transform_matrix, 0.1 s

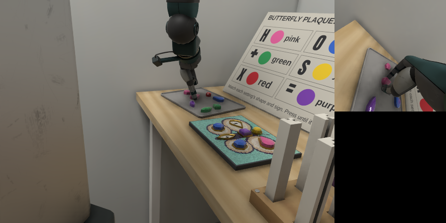R 572 -25 20, 10 -28 -95, 95 32 0, 11, tips 15 27 124, 15 63 126, 7 44 69. Base. Camera -175 -226 262, 87 33 -37, 37 -93 3
matrix: -0.309 0.946 0.100 0.572 0.903 0.325 -0.281 -0.025 -0.298 0.003 -0.955 0.020; gripper: 0.011; thumb: 0.015 0.027 0.124; index: 0.015 0.063 0.126; middle: 0.007 0.044 0.069
base: 0.000 0.000 0.000

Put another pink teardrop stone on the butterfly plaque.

matrix: -0.076 0.997 0.007 0.572 0.991 0.076 -0.110 -0.026 -0.111 -0.001 -0.994 0.020; gripper: 0.000; thumb: 0.015 0.032 0.123; index: 0.016 0.058 0.124
